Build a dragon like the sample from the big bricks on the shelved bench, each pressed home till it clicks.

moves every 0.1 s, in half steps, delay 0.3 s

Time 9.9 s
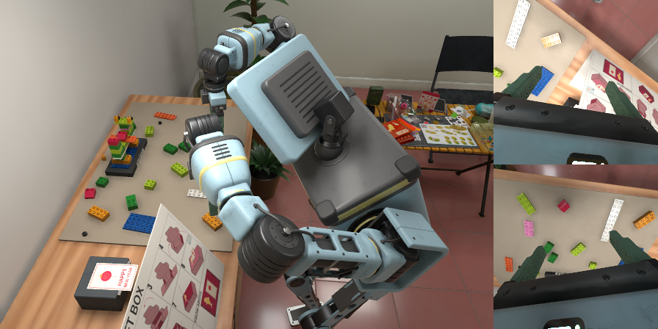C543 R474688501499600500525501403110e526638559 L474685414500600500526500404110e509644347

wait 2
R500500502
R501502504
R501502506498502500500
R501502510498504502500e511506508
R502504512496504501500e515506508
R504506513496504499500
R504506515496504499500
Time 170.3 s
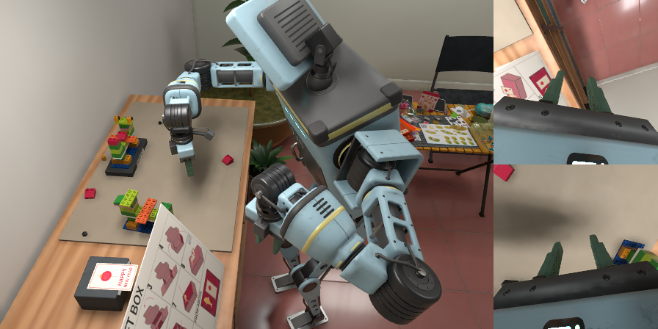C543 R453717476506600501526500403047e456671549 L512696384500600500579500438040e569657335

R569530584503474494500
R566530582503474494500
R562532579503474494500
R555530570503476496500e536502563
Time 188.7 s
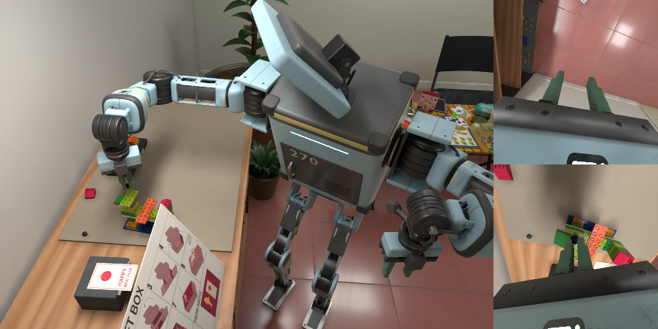C543 R410706444500600499595500532008e427665518 L586696365500600500600500503040e661657364

R503512492
R503512494
R500510498
R500508500
R500506502
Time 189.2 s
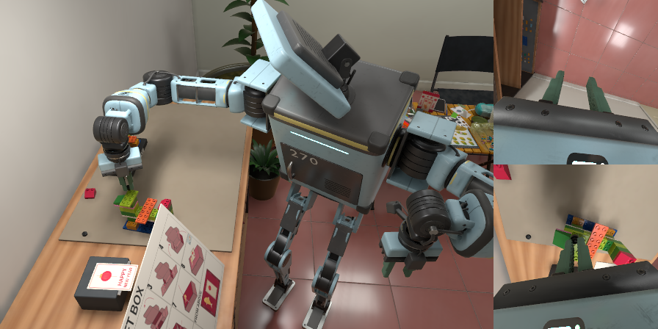C543 R410707443500600499595500531008e427665517 L586696365500600500600500503040e661657364

R500506500
R500506500
hold
hold
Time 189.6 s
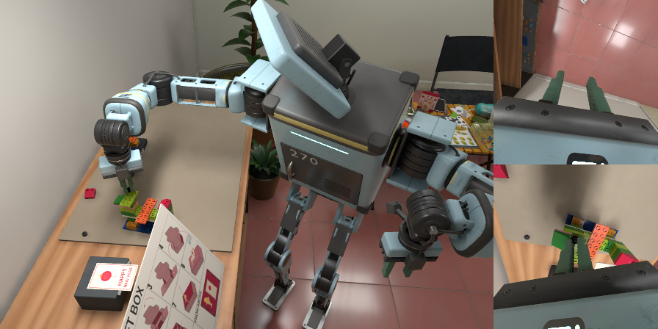C543 R410709443500600499595500531008e427666517 L586696365500600500600500503040e661657364

R500508500
R500510500
R500508500
hold
R500504500
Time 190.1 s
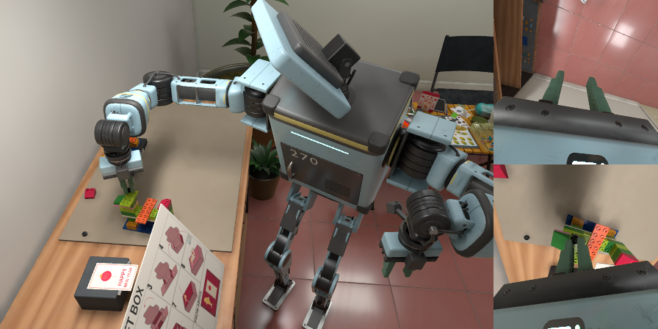C543 R410709443500600499595500531008e427666518 L586696365500600500600500503040e661657364

R500500500
hold
hold
R500500500500500500510
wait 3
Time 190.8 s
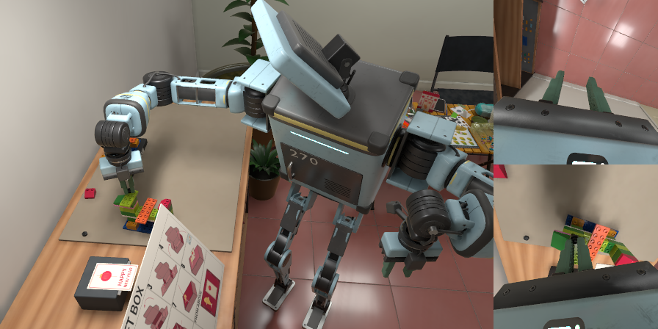C543 R410710443500600499595500531010e427666518 L586696365500600500600500503040e661657364

R496488497
R491468495
R470472486500508500496
R439502472500520500500e493494459
R416534462500530500500
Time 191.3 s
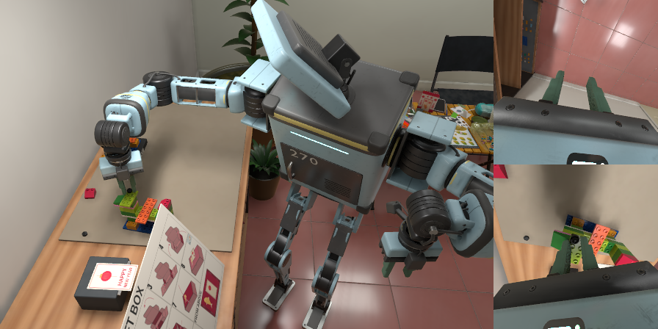C543 R410709443500600499595500531018e427666517 L586696365500600500600500503040e661657364

R411552460500532500500
R415560460500532500500
R418560463500532502500
R424564466500534502500
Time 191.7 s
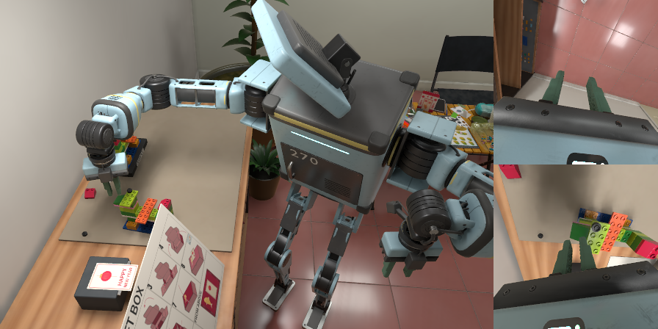C543 R399708438500600499598500519014e426665509 L586696365500600500600500503040e661657364

R432570469500534502500
R449566477500530502500
R471554488500526502500
R488536496500518502500
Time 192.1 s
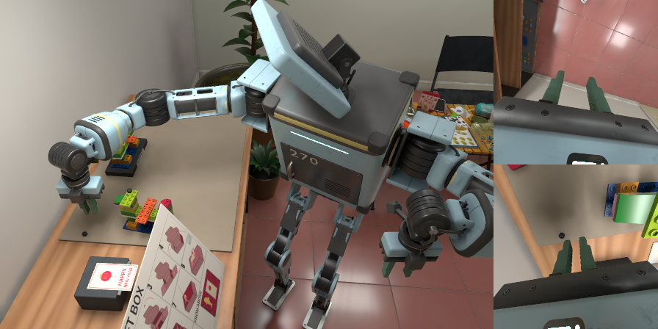C543 R381721430501600499600499494014e426670492 L586696365500600500600500503040e661657364

R496516499
hold
hold
R496508503
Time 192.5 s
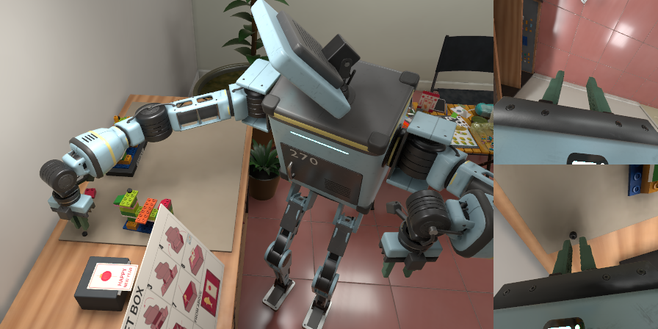C543 R374732426500600499597499476014e428674481 L586696365500600500600500503040e661657364

R493516509
R495522507
R498524502
R500522498
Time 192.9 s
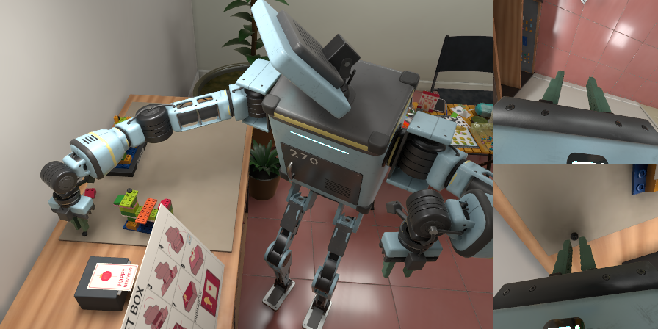C543 R373734427500600499597500475014e428674481 L586696365500600500600500503040e661657364

R500518500
R500510500
R500508500
hold
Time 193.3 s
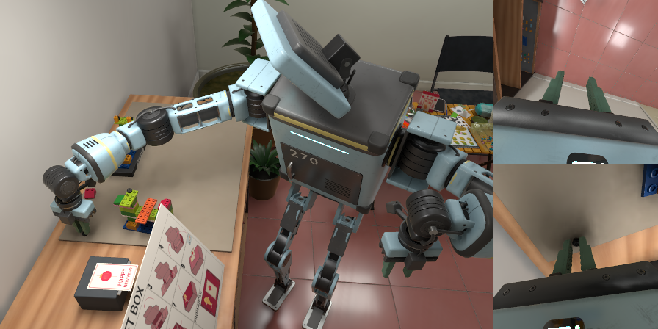C543 R373739428500600499597500475014e429677480 L586696365500600500600500503040e661657364

hold
R500502500500500500496
hold
hold
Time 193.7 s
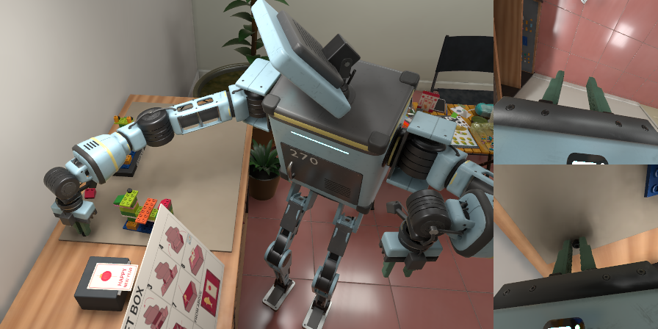C543 R373740428500600499597500475014e429677480 L586696365500600500600500503040e661657364

R500502500500500500497
hold
hold
hold
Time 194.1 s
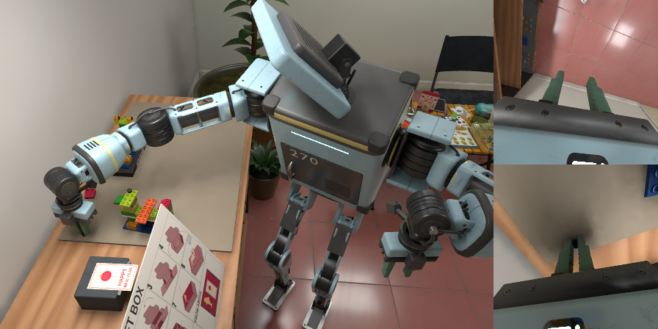C543 R373740428500600499597500475009e429677480 L586696365500600500600500503040e661657364

hold
R506480501
R514456502500498500500e488476527
R531432506500488500500e485466550
R555422511500476500500
R569420513500470500500
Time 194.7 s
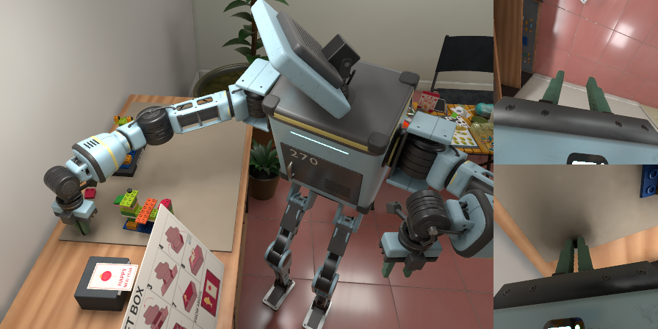C543 R374737428500600499597500476008e429677481 L586696365500600500600500503040e661657364

R571422512500468498500
R573422512500468498500
R575422512500468498500
R573430514500468498500
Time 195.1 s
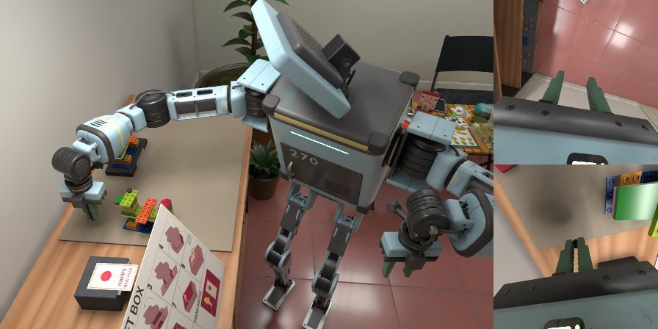C543 R385721430499600499600501493008e426670494 L586696365500600500600500503040e661657364

R569444513500468498500
R551478509500472498500
R530508504500478500500
R512514502500488498500
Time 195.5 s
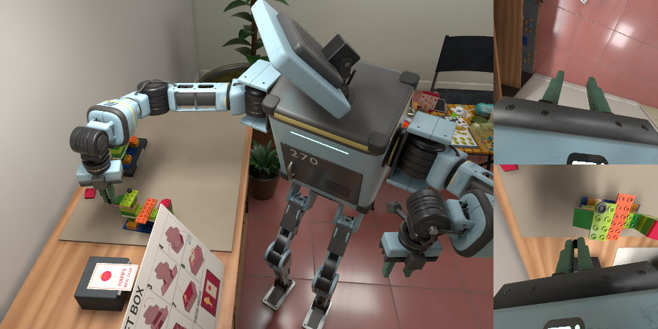C543 R403704433500600499598500519008e425665505 L586696365500600500600500503040e661657364

R504506501500494498500
Re500492500
hold
hold
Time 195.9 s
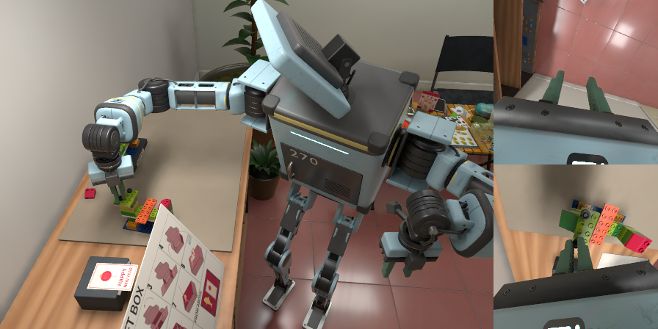C543 R407706434500600499596500530008e425666507 L586696365500600500600500503040e661657364

R500506500
R500512498500500502500
R502512500
R500508500
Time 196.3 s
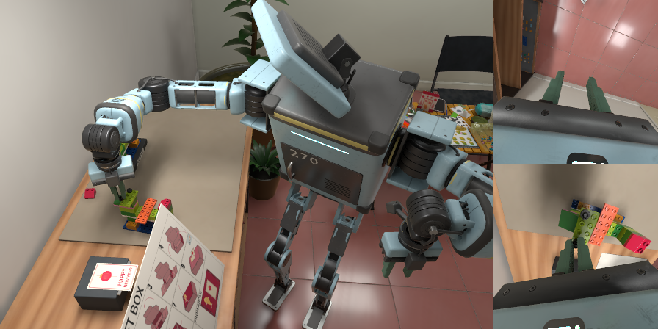C543 R407706434501600499595500530008e425665507 L586696365500600500600500503040e661657364

R500506500
R500506500
R500506500
R500506500
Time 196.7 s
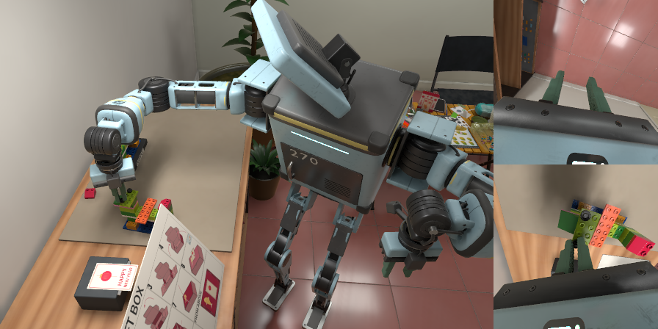C543 R407708433500600499595501530008e425665507 L586696365500600500600500503040e661657364

hold
hold
R500506500
R500510500
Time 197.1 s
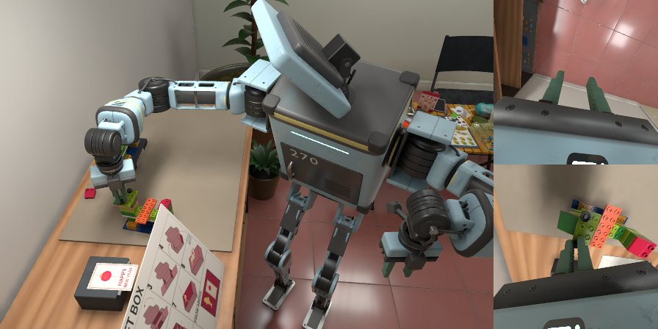C543 R407709433500600499595501530008e426666508 L586696365500600500600500503040e661657364

hold
hold
R500502500
R500498500
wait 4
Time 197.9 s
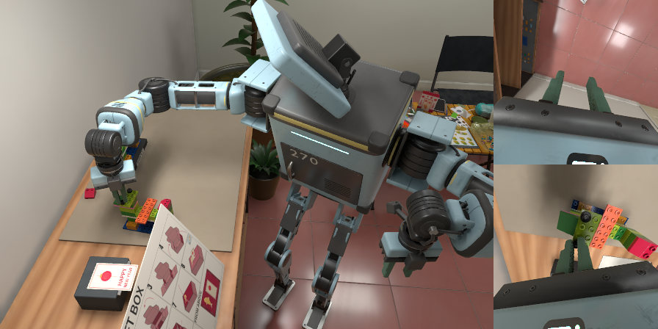C543 R407710433500600499595500530008e426666508 L586696365500600500600500503040e661657364

R500498500
hold
R500498500
hold
hold
R500498500500500500509
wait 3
